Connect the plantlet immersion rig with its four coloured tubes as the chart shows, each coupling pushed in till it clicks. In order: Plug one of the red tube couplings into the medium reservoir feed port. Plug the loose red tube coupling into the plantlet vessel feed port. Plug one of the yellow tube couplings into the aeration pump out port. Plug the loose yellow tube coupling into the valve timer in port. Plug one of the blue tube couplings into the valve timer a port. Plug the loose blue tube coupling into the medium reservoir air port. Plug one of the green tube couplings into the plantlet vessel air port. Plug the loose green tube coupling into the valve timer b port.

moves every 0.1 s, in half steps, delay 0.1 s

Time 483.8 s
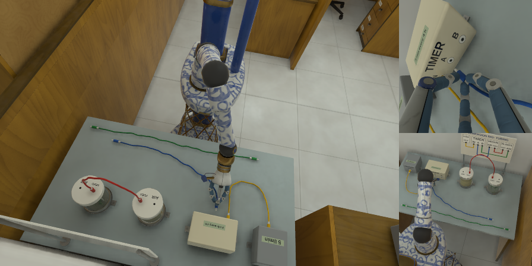C558 R539765323488574433513568572011t500479646i510503647m491503646e525648399

R497510489500502500500
R499502497
hold
hold
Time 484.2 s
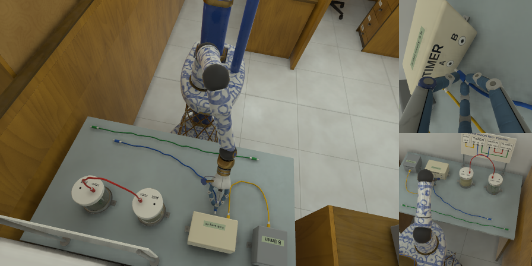C558 R539766322488574433514568572011t500479646i510503647m491503646e525649398

R499498495500502500500
R498496487500504500500
R499496486500506500500
R498496485500506500500
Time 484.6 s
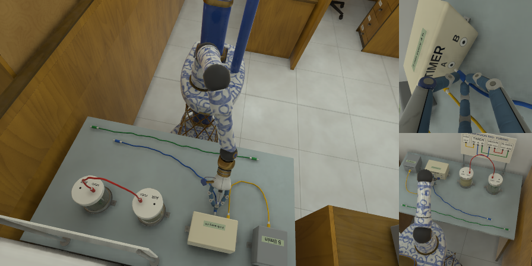C558 R538766320486574434515568572011t500479646i510503647m491503646e526649398

R498498487
R498498487
R499500490
R499502490
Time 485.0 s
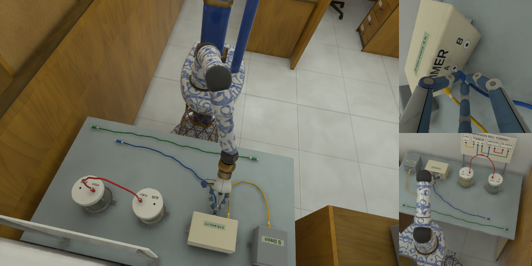C558 R538766317485574434517568572011t500479646i510503647m491503646e528651397

R500500488
R498498487
R495494488
R495494485
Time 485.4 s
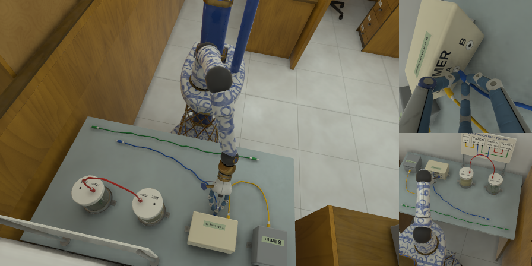C558 R538766315485574434517567572012t500479646i511505647m492505646e528651397

R495494488499502502500
hold
hold
hold
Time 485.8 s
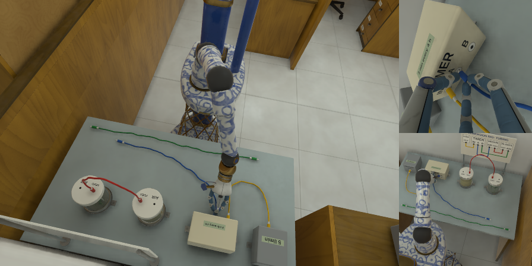C558 R538765315484574434517567572013t500479646i511507647m492507647e529651397

R496500491
R494500490497500501500
R496502491488500505500
R497504493478500506500
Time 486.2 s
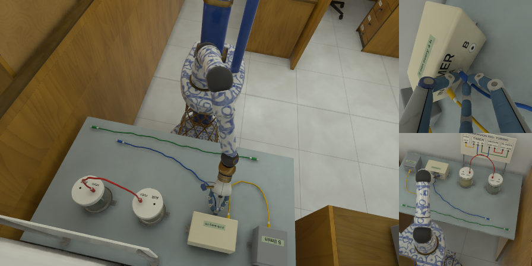C558 R537765314484573434517568571014t500479646i511507647m492507647e529651397

R498502496473500507500e495524488
R498502496470500508500
R500504496468500507500
R499502495471500506500e490540485
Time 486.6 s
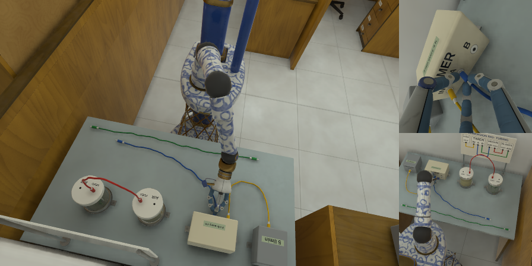C558 R537766314480557420513582555014t500479646i511507648m492507646e528657394

R497498489481500505500
R495496481e482516494
R495492474
R491492472496500500500
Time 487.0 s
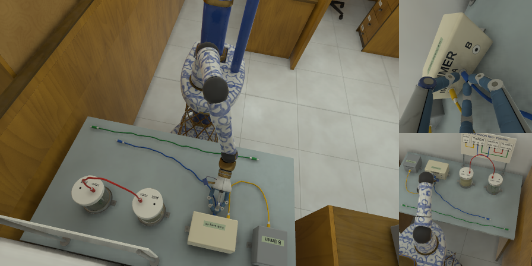C558 R538765314480551416511586549015t500479646i512509648m493509646e525661393

R493492473
hold
hold
hold
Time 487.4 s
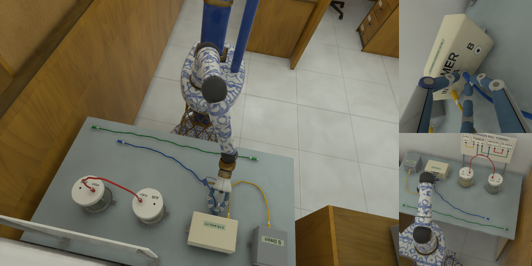C558 R538765313480551416512586549017t500479646i512511648m493511646e525660393

R492496470
R491494464
R492496470
R491494472
hold
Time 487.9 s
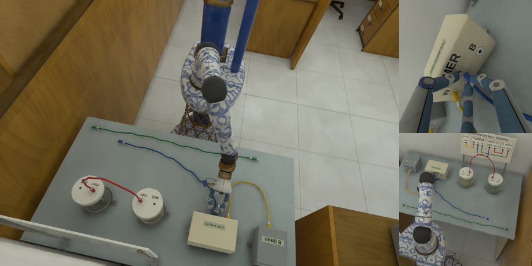C558 R537764312480551416512586550019t500479646i512513648m493512646e525660393

hold
R494500483
R495506492
R496510500
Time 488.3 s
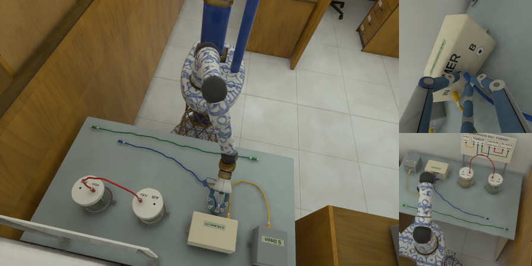C558 R537765313480550416512586549017t500479646i511511648m492510647e525661393

R497510505
R499506506
Ri490498496m511496495
R499500502i490501496m512498495
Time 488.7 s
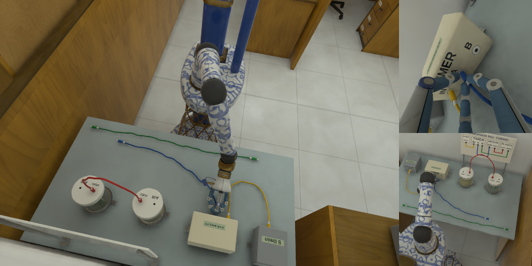C558 R537766314480549415511587548012t500479646i510505647m491504646e525662392

Rm512499495
R499500502
hold
Rt500502500i506505499m494505499
Rt500501500i510507499m489508500
R500496504i510507499m487509500
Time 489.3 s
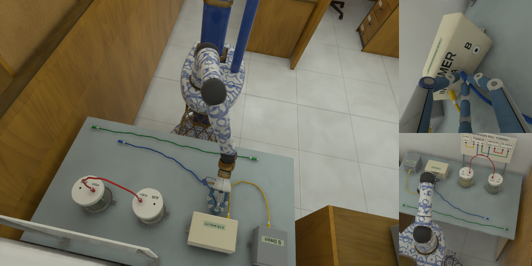C558 R537766314480549415511587548014t500480646i512507646m489505646e525662392

R502484508i506503500m492505500
R504468516i501500500m498501500
R506450525i499499501m502498501
R505436526m502498501
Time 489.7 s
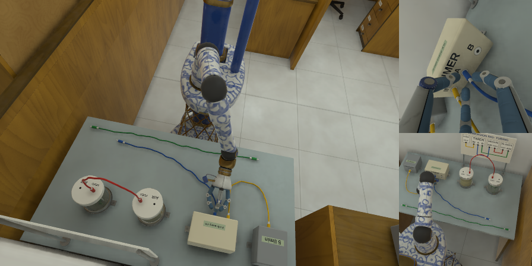C558 R538762316480549415511587548027t500480646i519511646m480512646e525659394

R503440518
R501454510
R501474503
hold
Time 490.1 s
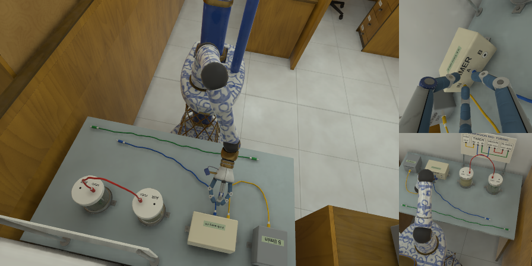C558 R538751320480549415511587548025t500480646i518511647m482510647e524648398

hold
hold
hold
R501500498502494504500
R502500497506486510500
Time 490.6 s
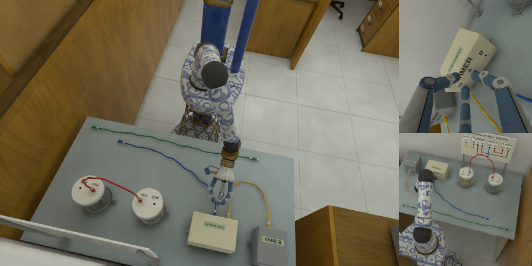C558 R539750320480549415511587548025t500480646i518511647m482510647e524647399

R500500496508478518500
R500502496511468528500e490490506
R500504496514458536500e483488506
R498504499516450544500e479486508
